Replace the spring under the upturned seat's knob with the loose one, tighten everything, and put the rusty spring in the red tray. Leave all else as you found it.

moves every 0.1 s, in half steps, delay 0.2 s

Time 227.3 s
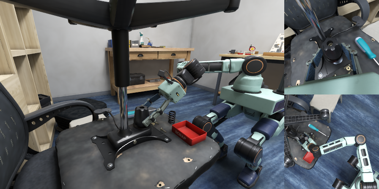C519 R503565370426565480475500597077e570530470

R501500497500540496500
R499498498501524497500
hold
hold
hold
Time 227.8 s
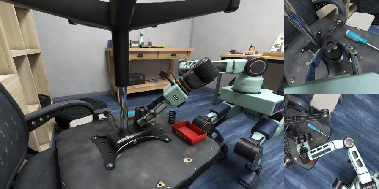C519 R503565369427568511515500599077e566527449

R499500503
R497500504500500500460
R499500503500500500460
R500500500500500500460
R500500500500500500460
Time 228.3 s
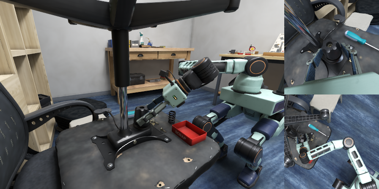C519 R502565370427568511515500599072e566527449

R500500500500500500490
R500500500500500500490
R500500500500496500490
R500500500500482500500
R501502502500466500500
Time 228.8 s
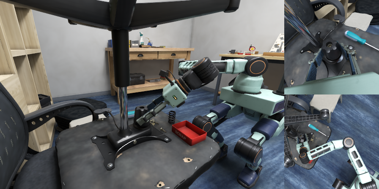C519 R502565370427568511515500599067e566527449

R499502503502454499500e513514577
R499502503502448499500
R499502503502442499500
R499504503502440499500
R500504500502436499500e531514576
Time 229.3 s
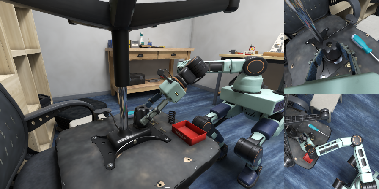C519 R502565371428568484478500598067e569529465

R500506500502434499500
R498506501503432501500
R496506502503434501500e513506525
R495506503503438501500
R494506501503440501500e492522481
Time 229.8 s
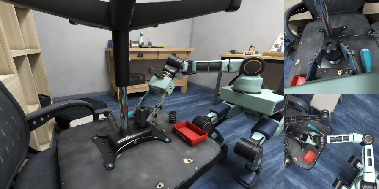C519 R502564371452568445425501566067e577531485

R494506501503442501500
R495504498501446502500
R497504495501454502500
R499504494501462502500
R501504493501476502500
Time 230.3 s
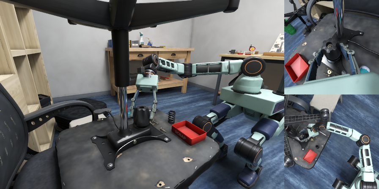C519 R501564372488568428402501518067e575535480

R501504493501490502510
hold
hold
hold
R501500502500504500500
